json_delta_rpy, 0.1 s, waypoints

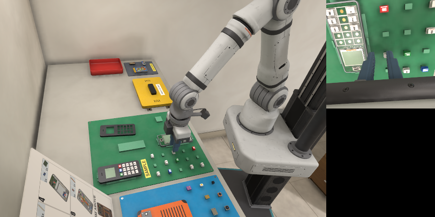R 438 206 32, 0 -1 -100, -30 95 -1, 20. Camera 533 767 645, -5 -78 -62, -100 -1 9

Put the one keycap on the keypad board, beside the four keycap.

{"arm": {"position": {"x": 3.9, "y": 14.0, "z": -8.0}, "rotation": {"roll": 0.3, "pitch": 0.0, "yaw": 0.3}}}
